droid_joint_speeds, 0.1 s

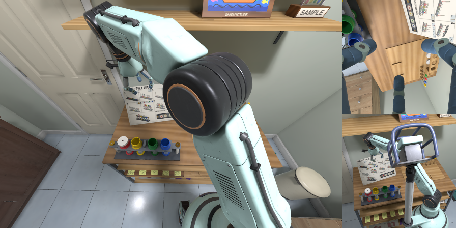R joints -43 32 55 -18 88 84, 490 349 446, 20 -17 -96, 73 -63 26, 70, tips 0 -43 147, 37 21 146, -37 21 147. Torso joints 320. Base. Head 0 50. Camera 45 210 768, 64 0 -76, 0 -100 0

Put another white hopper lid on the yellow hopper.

[0.36, -0.24, 0.52, -0.34, -0.70, -0.78, 0.51, 0.000, 0.000, 0.000, 0.000, 0.000, 0.000, 0.000, 0.000, 0.000, 0.000, 0.000, 0.000, 0.00, 0.00, 0.00]
